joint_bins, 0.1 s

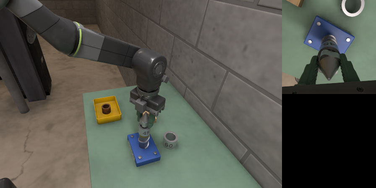R joints -11 43 73 0 64 168, 623 45 170, 0 0 -100, 39 -92 0, 37. Torso joints 485. Camera 388 -299 600, 42 68 -60, 87 -49 5

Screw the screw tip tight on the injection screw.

128 128 128 128 128 128 111 128
